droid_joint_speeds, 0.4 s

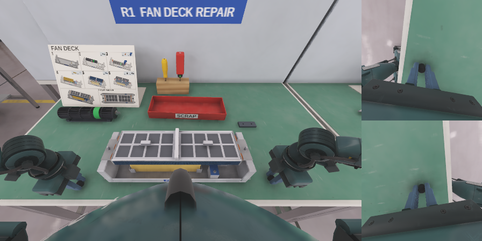R joints 99 82 -128 134 -110 69 -35, 283 -318 16, 0 -1 -100, -100 0 0, 17. L joints 97 92 -125 135 -111 69 -43, 266 344 15, 1 -1 -100, 100 1 1, 17. Torso joints 366. Base. Head 0 47. Camera 108 0 494, 68 0 -73, 0 -100 0

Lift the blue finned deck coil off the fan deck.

[0.01, 0.01, 0.01, 0.01, 0.00, 0.01, 0.00, 0.64, 0.00, 0.00, 0.01, 0.01, 0.00, 0.01, 0.01, 0.64, 0.001, 0.000, 0.000, 0.000, 0.00, 0.00]
